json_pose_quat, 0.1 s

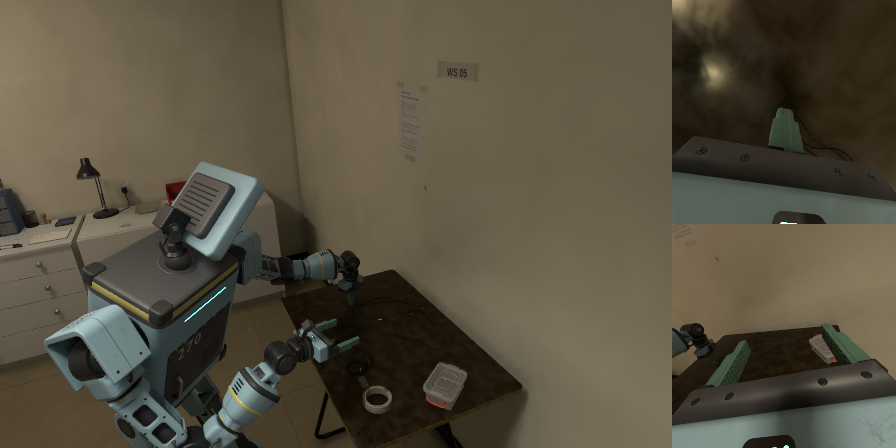R 457 195 304, 53 85 -8, 85 -53 0, 100. L 251 747 16, -2 -1 -100, 43 90 -2, 0. Camera 886 -737 1084, -38 84 -39, 92 39 -7
{"right": {"position": [0.457, 0.195, 0.304], "rotation": [0.328, -0.643, -0.358, -0.592], "gripper": 0.100}, "left": {"position": [0.251, 0.747, 0.016], "rotation": [0.007, -0.220, -0.975, 0.007], "gripper": 0.000}}

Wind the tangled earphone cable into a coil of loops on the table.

{"left": {"position": [0.238, 0.728, 0.018]}}
